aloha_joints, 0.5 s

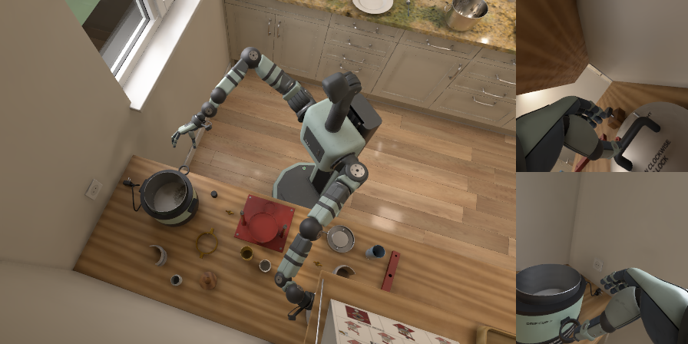R joints 142 51 34 99 20 9 -9, 644 -276 273, 44 48 -75, 87 -42 24, 76, tips 13 -5 104, 18 84 105, 4 84 105, -11 84 102. L joints 95 19 -27 33 77 -54 34, 430 635 150, -28 33 -90, 54 -72 -43, 42, tips 13 -12 105, 17 -66 105, 4 -67 105, -11 -68 103. Torso joints 744. Base. Camera 650 447 1527, -18 -33 -93, -88 47 0
[1.663, 0.338, -0.468, 0.576, 1.337, -0.936, 0.586, 0.52, 0.013, -0.012, 0.105, 0.017, -0.066, 0.105, 0.004, -0.067, 0.105, -0.011, -0.068, 0.103, 2.471, 0.885, 0.588, 1.724, 0.355, 0.163, -0.164, 0.95, 0.013, -0.005, 0.104, 0.018, 0.084, 0.105, 0.004, 0.084, 0.105, -0.011, 0.084, 0.102, 0.744, 0.000, 0.000, 0.000]

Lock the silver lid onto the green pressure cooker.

[1.622, 0.333, -0.554, 0.584, 1.277, -1.008, 0.671, 0.52, 0.013, -0.012, 0.104, 0.017, -0.066, 0.105, 0.004, -0.067, 0.105, -0.011, -0.068, 0.103, 2.469, 0.885, 0.588, 1.723, 0.353, 0.164, -0.164, 0.95, 0.012, -0.005, 0.104, 0.018, 0.084, 0.105, 0.004, 0.083, 0.105, -0.010, 0.085, 0.102, 0.745, 0.000, 0.000, 0.000]
